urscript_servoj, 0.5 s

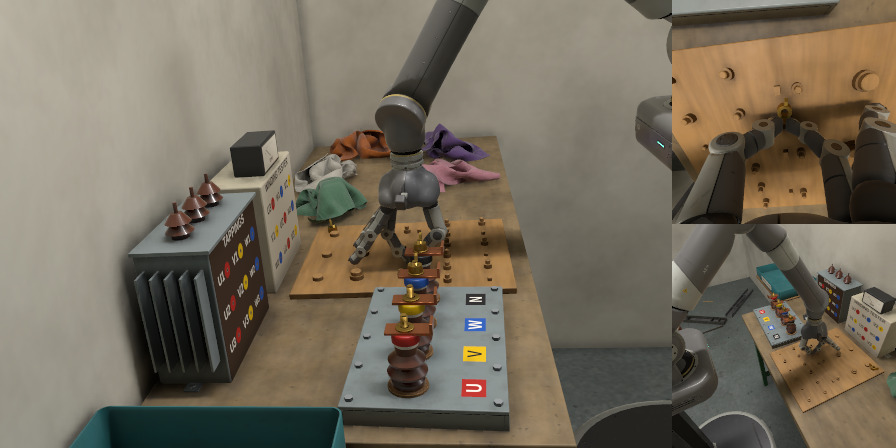R joints -15 45 -15 106 11 37 -11, 587 32 38, 0 0 -100, 98 -19 0, 0, tips 0 -12 175, 30 110 169, 0 10 177, -30 117 164. Torso joints 798. Camera 546 1253 573, 14 -93 -35, -99 -11 -10
servoj([-0.2665, 0.7848, -0.2566, 1.8489, 0.1841, 0.6435, -0.1883])
rq_move(255)
set_thumb([0.000, -0.012, 0.175])
set_index([0.030, 0.110, 0.169])
set_middle([0.000, 0.010, 0.177])
set_ring([-0.030, 0.117, 0.164])
set_torso([0.798])

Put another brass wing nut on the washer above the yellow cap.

servoj([-0.2921, 0.7246, -0.2731, 1.8588, 0.1409, 0.7001, -0.1947])
set_thumb([0.000, -0.001, 0.171])
set_index([0.030, 0.109, 0.169])
set_middle([0.000, -0.007, 0.170])
set_ring([-0.030, 0.106, 0.171])
